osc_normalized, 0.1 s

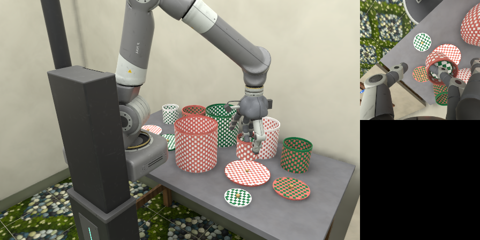R 318 -332 247, -2 -4 -100, 66 75 -4, 54, tips 0 -43 176, 30 121 160, 0 35 179, -30 85 180. Base. Camera -487 -698 718, 69 60 -41, 64 -77 -3

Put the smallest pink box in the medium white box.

[0.052, 0.114, 0.076, 0.000, 0.000, 0.000, 0.49, 0.000, 0.000, 0.000, 0.000, 0.000, 0.000, 0.000, 0.000, 0.000, 0.000, 0.000, 0.000, 0.000, 0.000, 0.000]
